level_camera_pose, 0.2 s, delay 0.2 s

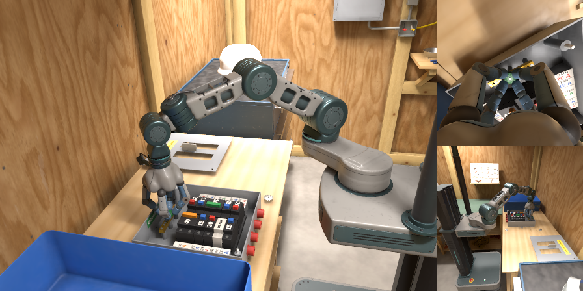R -183 638 815, 0 100 1, 100 0 2, 19, tips 0 -19 155, 18 0 155, 0 19 155, -19 0 156. Base. Camera 704, -3 47 88, 100 6 0
R454660454500600501600500502019t500500500i500500500m500500500r500500500 B500500500

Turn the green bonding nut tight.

R454660454500600500571500429000t500517491i472500483m500472484r529500482
